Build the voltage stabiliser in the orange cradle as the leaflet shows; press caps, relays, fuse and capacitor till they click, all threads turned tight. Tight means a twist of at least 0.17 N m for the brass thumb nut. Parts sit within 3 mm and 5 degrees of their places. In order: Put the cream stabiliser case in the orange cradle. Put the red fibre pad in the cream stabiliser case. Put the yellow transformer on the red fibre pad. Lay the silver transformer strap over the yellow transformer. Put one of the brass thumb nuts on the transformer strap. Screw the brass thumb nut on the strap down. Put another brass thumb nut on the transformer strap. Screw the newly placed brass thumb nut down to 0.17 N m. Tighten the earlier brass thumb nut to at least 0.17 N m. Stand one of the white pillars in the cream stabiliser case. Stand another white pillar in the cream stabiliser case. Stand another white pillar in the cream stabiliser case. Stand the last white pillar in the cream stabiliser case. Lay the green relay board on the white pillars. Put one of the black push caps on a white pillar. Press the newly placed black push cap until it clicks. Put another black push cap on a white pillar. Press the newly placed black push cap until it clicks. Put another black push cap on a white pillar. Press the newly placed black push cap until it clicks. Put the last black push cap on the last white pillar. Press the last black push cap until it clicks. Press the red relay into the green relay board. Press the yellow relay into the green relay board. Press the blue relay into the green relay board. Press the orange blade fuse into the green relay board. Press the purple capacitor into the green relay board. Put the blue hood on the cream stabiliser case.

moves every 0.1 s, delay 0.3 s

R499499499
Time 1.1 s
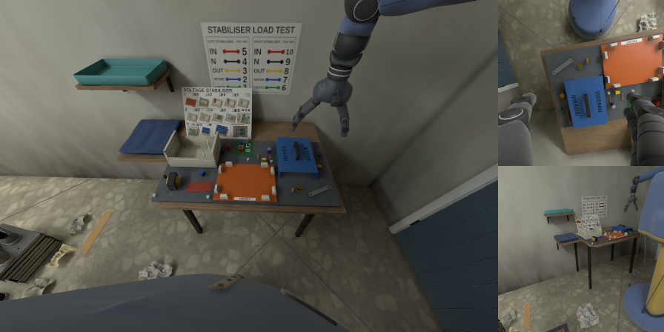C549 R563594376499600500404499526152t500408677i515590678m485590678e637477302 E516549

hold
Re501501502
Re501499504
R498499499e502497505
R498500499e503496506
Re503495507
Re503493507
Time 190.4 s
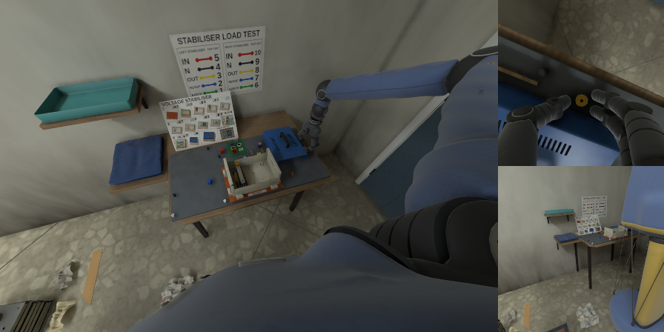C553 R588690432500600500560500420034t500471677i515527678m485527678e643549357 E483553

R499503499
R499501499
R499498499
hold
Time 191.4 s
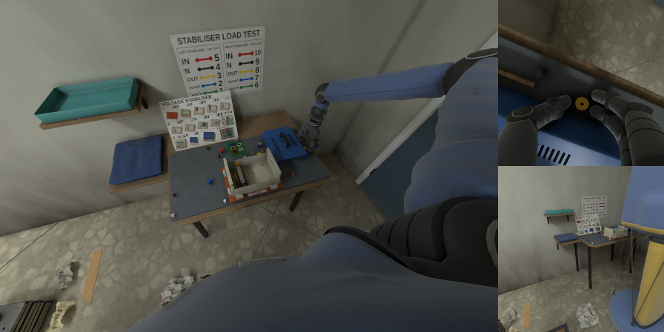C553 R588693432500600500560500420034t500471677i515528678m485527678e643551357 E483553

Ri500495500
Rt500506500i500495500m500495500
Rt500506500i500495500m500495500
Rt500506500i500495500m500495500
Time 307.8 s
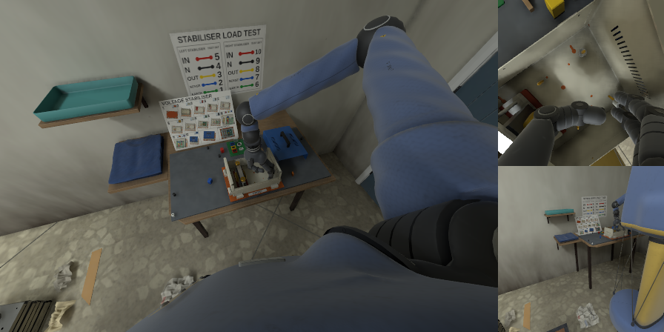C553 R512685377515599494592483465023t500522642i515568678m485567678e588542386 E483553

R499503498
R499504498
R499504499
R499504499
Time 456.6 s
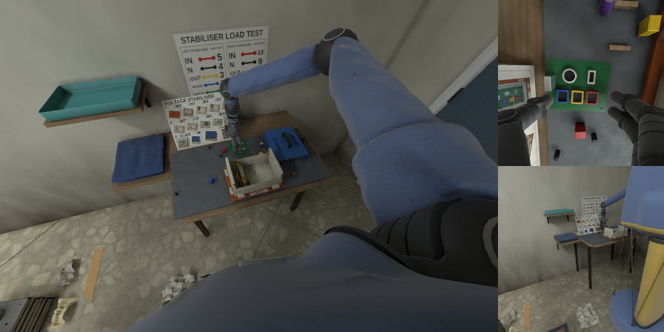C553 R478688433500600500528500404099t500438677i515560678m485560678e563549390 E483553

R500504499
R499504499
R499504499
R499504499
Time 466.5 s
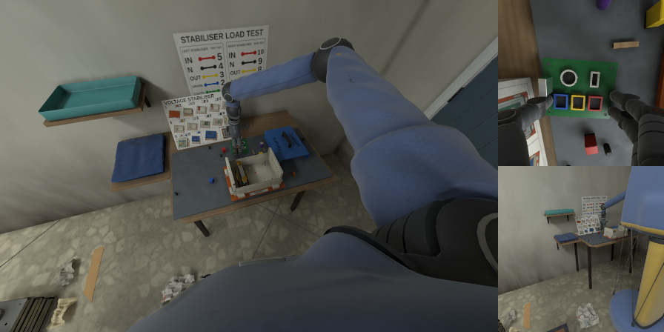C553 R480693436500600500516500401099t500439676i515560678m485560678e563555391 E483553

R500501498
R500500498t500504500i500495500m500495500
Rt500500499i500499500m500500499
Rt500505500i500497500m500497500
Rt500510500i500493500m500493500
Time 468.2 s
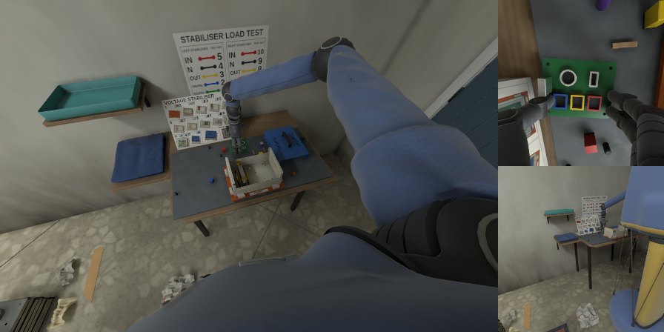C553 R480692436500600500516500401092t500441677i515556678m485556678e563554390 E483553

hold
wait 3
R499489499
R500477498
R501462496
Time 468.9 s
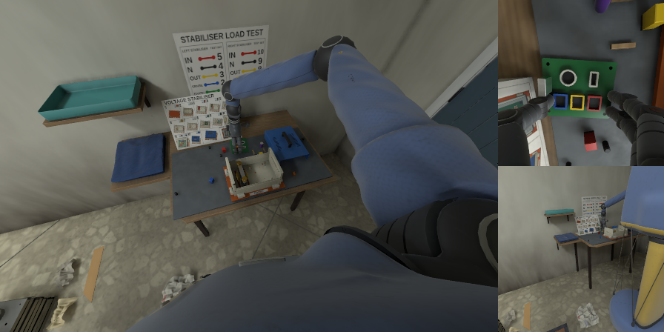C553 R480691436500600500516500401092t500441677i515556678m485556678e564554390 E483553

R504454491
R508449485500499499500e515471497
R512450477e520469495
R517457468499498499500
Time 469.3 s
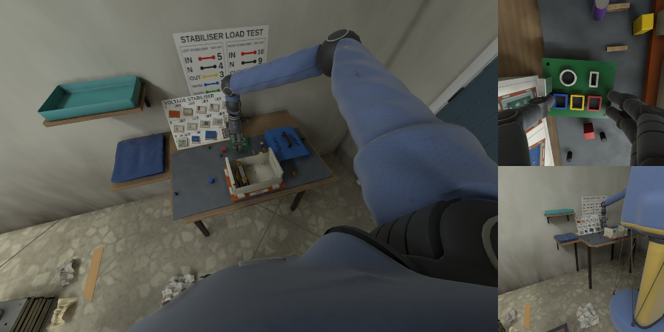C553 R480683435500600501516501401092t500441677i515556678m485556678e567549390 E483553

R522466460499497499500
R525475455499497499500
R526485453498497499500e533493491
R524493454498497500500e531496491
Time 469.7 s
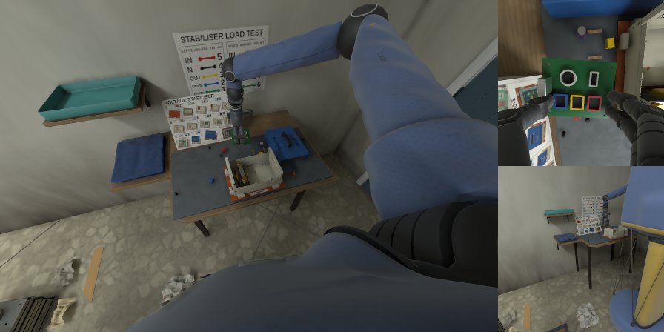C553 R485663426500600501518501402092t500441677i515556678m485556678e577536388 E483553

R522497458499498500500e529499491
R522499459499498499500e525503492
R522502458499497499500e525504492
R522508457499497499500e525506492
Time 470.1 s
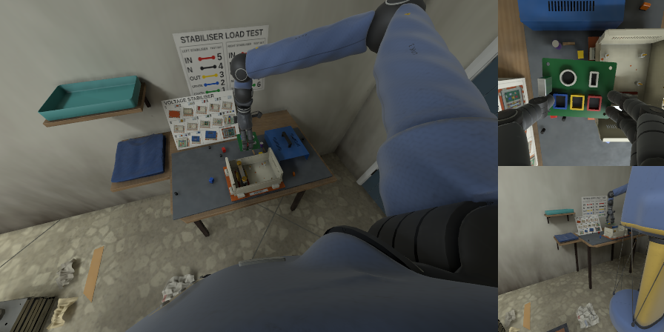C553 R495656408500600501522501403092t500441677i515556678m485556678e592531384 E483553

R522516457499497499500e523511493
R519527465e517519496
R514534474499499500500e512523498
R508537483498499500500e503524501
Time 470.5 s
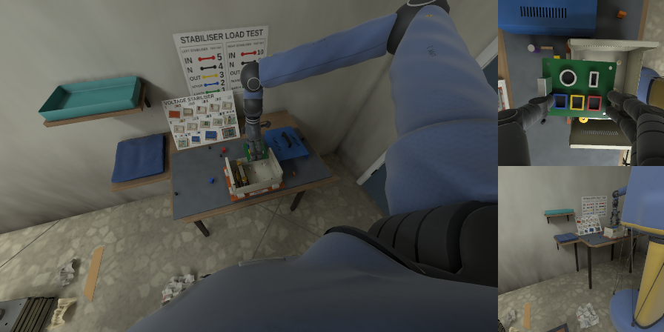C553 R505657391500600501526501403092t500441677i515556678m485556678e603531380 E483553

R504534490
R500525496
R500518497
R500507498
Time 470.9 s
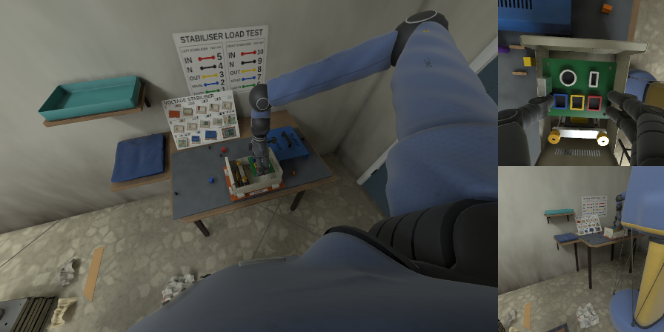C553 R511671379501600500528500404092t500441677i515556678m485556678e606540380 E483553

R500501498501500500500
hold
hold
hold
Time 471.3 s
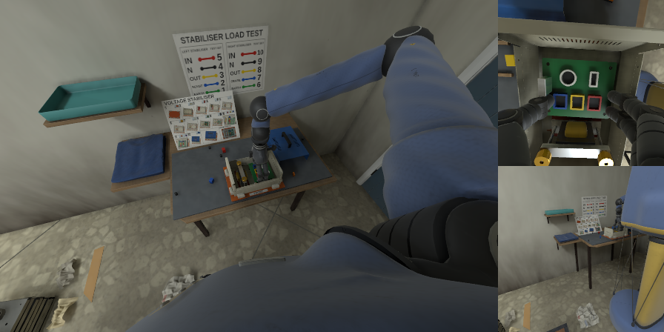C553 R511680378501600499528499404092t500441677i515556678m485556678e606546380 E483553

hold
R499499499
hold
hold
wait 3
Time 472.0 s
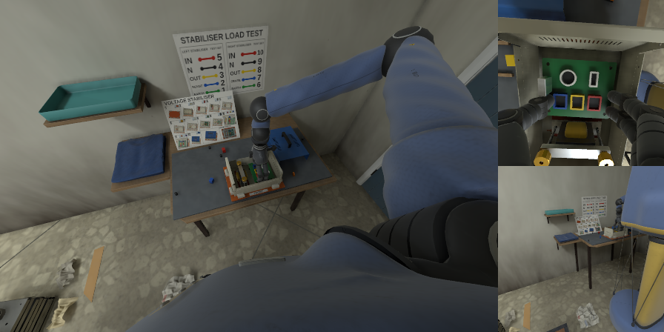C553 R511681378501600500528500404092t500441677i515556678m485556678e606546380 E483553

hold
R499499498
R498500498
R498502498
R499503499
R500503499
R500502499
R499502499
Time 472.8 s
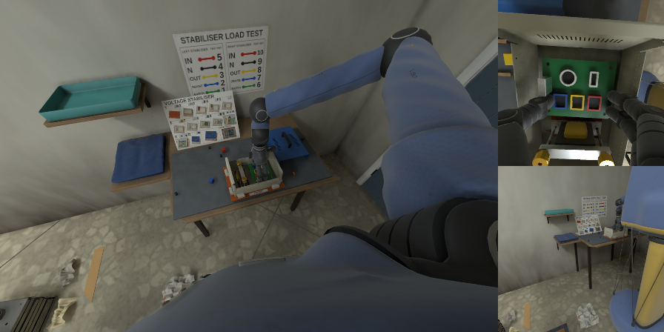C553 R511682378501600500528500404092t500441677i515556678m485556678e605547381 E483553

R499503499
hold
R500500498
hold
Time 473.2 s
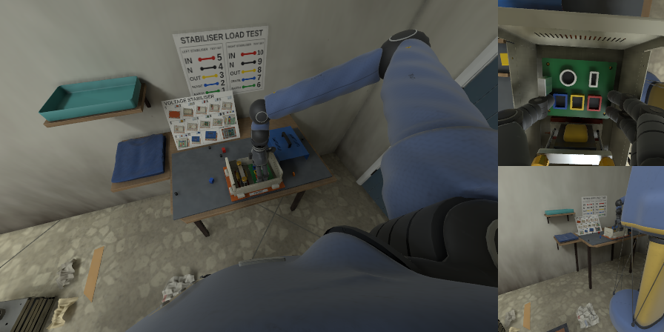C553 R511683378501600500528500404092t500441677i515556678m485556678e605548381 E483553

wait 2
R500502499501499500500
R500504499
R500504498
R499503498
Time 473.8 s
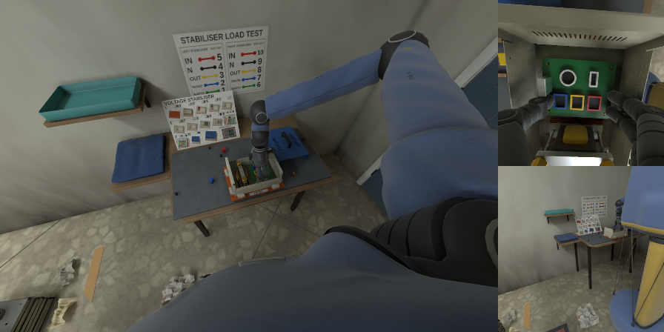C553 R511684378501600500528499404092t500441677i515556678m485556678e605548381 E483553

hold
hold
hold
hold
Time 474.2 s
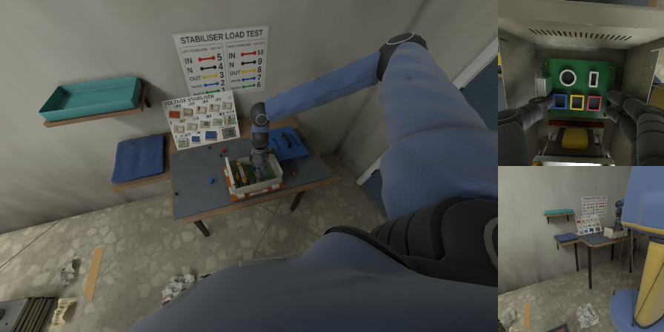C553 R511686378501600500529500404092t500441677i515556678m485556678e604550381 E483553

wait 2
R500497499500500500500t500507500i500495500m500495500
R499495499t500500501i500500499m500500499
R499490499t500498500i500502500m500502500
R499484499t500498500i500503500m500503500
R500475499i500502500e506485497
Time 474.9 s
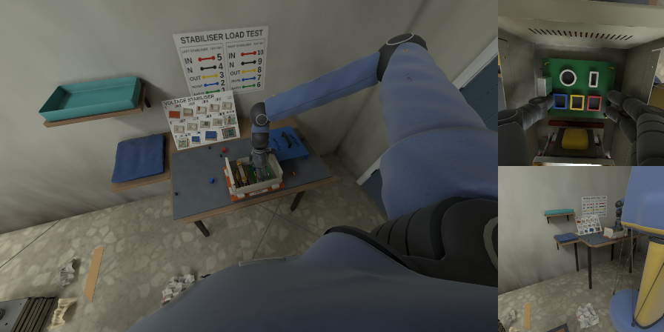C553 R511686378501600500529500404093t500441677i515556679m485556678e605550381 E483553

R500469499e507482496
R499471499i500501500e505483497
R499479499i500501500
R499489499
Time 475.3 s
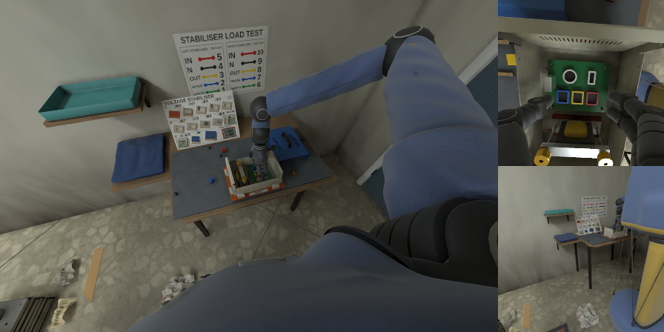C553 R511678378500600500529500404097t500439677i515558678m485558678e606546380 E483553

hold
hold
hold
Rt500512500i500507500m500507500
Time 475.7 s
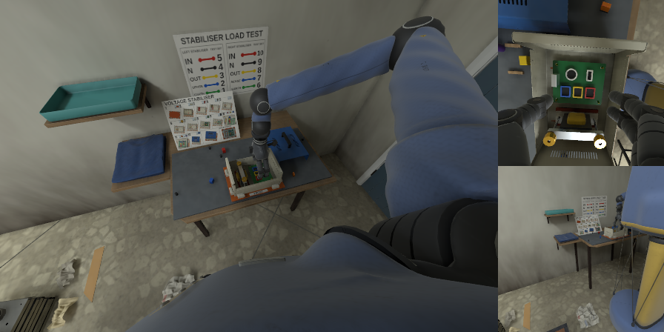C553 R511672378500600500529500404097t500439677i515559678m485559678e607541380 E483553

Rt500513500
Rt500515499i500506500m500506500
Rt500515498
Rt500514498
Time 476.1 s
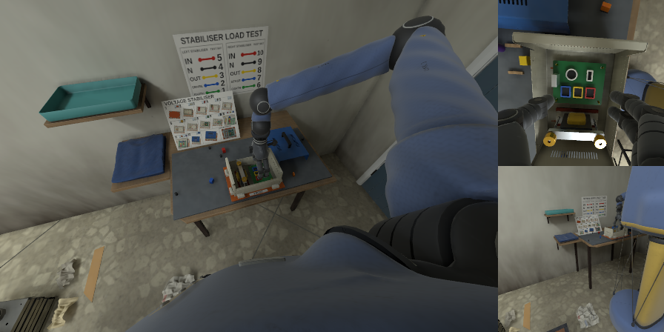C553 R511672378501600500529500404095t500445677i515562678m485562678e607541379 E483553

Rt500514497
Rt500514496
Rt500514496
Rt500513496
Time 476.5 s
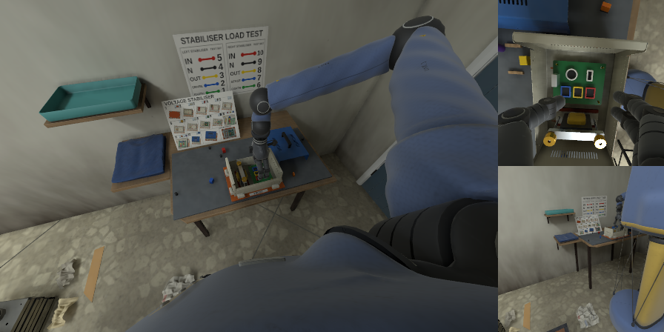C553 R511672378501600500529500404080t500463675i515566678m485566678e607541379 E483553

Rt500511497
Rt500509498
Rt500508498
R499497499t500508498
